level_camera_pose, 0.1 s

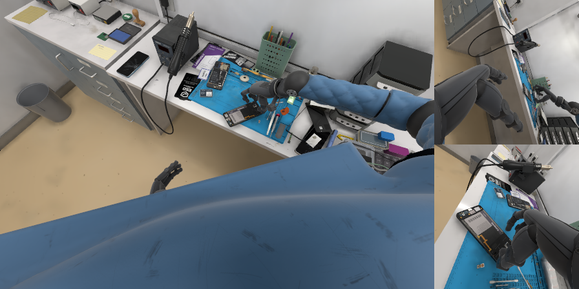R 150 582 433, 0 100 0, -66 0 75, 26, tips 18 17 110, 27 75 109, 6 44 74, -13 41 67. L -124 583 135, 87 -8 48, 42 -37 -83, 96, tips 17 13 122, 29 -106 124, 6 -107 125, -18 -107 121. Head -15 66. Camera 1371, 0 91 40, 100 0 0
R537646358500600500434500575026t500500500i500500500m500500500r500500500 L469646284587492548542463417096t500500500i500500500m500500500r500500500 E500500

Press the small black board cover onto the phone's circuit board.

R537646356500600500425500566030t499498498i500503500m500500501r500499500
